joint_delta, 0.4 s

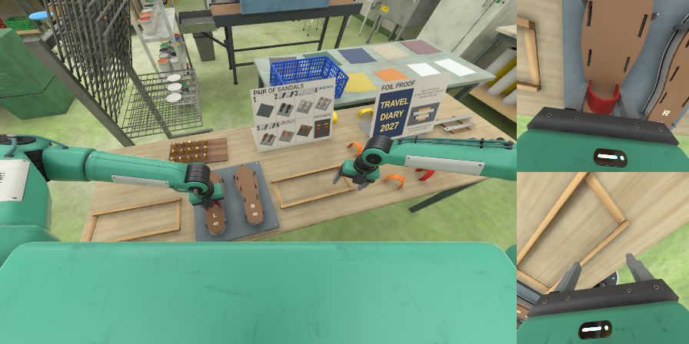R joints 92 66 -123 116 76 -62 71, 460 -360 901, 0 0 -100, -29 -96 0, 87. L joints 74 46 -113 125 -120 70 -79, 389 181 859, 0 0 -100, 25 -97 0, 54. Torso joints 730. Base. Head 0 57. Camera 122 -1 1508, 55 0 -84, 0 -100 0

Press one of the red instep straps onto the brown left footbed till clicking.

R502501501502501498500500 L500502502502502500498491 T499 B500500500
